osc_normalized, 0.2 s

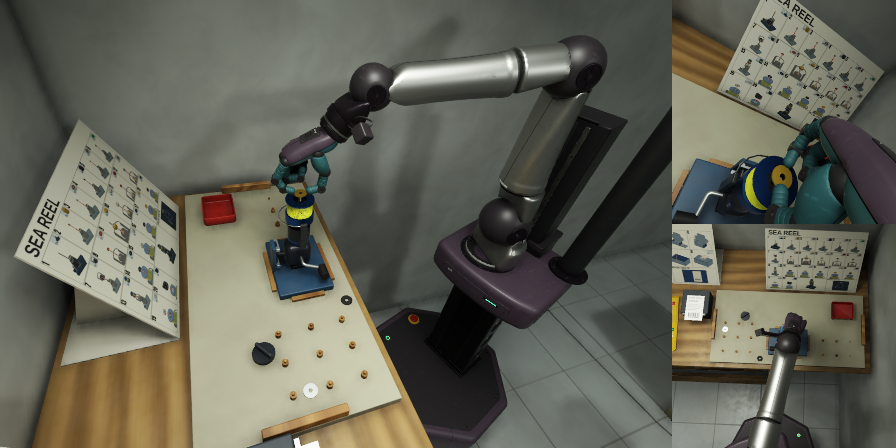R 493 -230 1084, 2 2 -100, 85 -53 1, 10, tips 18 29 106, 18 64 108, 7 44 67, -10 41 60, -22 40 54. Base. Camera 809 232 1484, -52 -57 -64, -79 61 9

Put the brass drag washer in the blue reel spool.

[-0.002, -0.006, 0.000, 0.000, 0.000, 0.000, 0.84, 0.000, 0.000, 0.000, 0.000, 0.000, 0.000, 0.000, 0.000, 0.000, 0.000, 0.000, 0.000, 0.000, 0.000, 0.000, 0.000, 0.000, 0.000]
